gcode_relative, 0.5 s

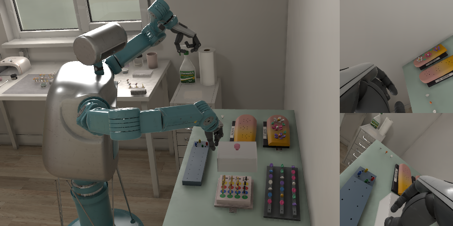R 550 -273 91, 3 4 -100, 56 83 5, 5, tips 15 33 124, 16 61 126, 6 44 74. L 515 83 336, 0 0 -100, -100 0 0, 7, tips 18 -31 106, 18 -63 108, 7 -43 74. Base. Camera 338 -1524 879, 4 89 -45, 99 -9 -9

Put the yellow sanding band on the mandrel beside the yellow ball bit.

T1 G91 G1 X-23.1 Y106.3 Z-0.8 A0.0 B0.0 C13.7 S4.1
